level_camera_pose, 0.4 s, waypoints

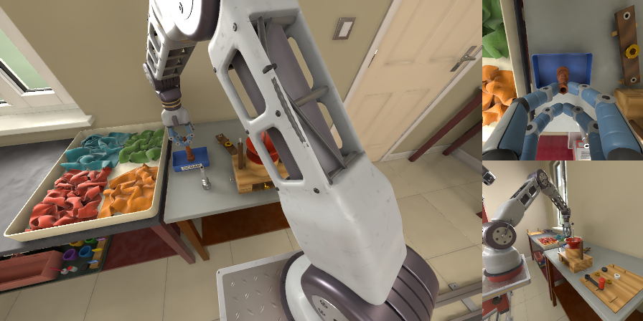R -231 433 513, 1 100 0, 97 0 25, 8, tips 18 -10 147, 18 14 146, -18 5 145, -18 -5 145. Camera 583, 0 73 68, 100 0 0
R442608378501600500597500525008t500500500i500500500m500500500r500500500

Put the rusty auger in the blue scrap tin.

R442613378501600499597499523000t500516492i500477489m500481490r500519490
